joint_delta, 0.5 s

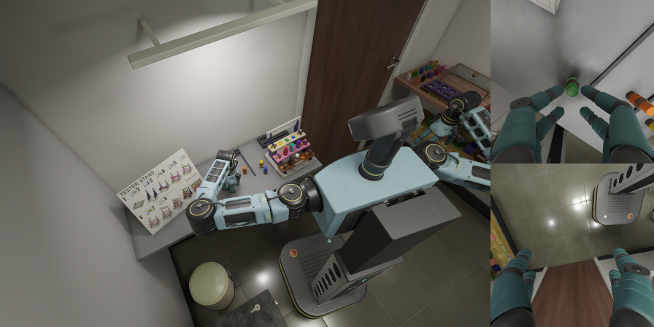R joints 107 133 -83 139 -83 112 97, 193 -452 215, 0 0 -100, 2 100 0, 112, tips 19 -66 131, 19 66 131, -19 66 131, -19 -66 131. L joints 87 87 -105 117 -99 74 -6, 376 380 51, 0 0 -100, 79 -62 0, 23, tips 19 20 131, 19 -20 131, -19 -20 131, -19 20 131. Torso joints 662. Base. Camera -241 421 1061, 58 -11 -81, -29 -95 -8

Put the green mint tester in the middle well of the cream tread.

Rt500500500i500500500m500500500r500500500 L500501500501499499500481t500490498i500515496m500514495r500484495 B500500500
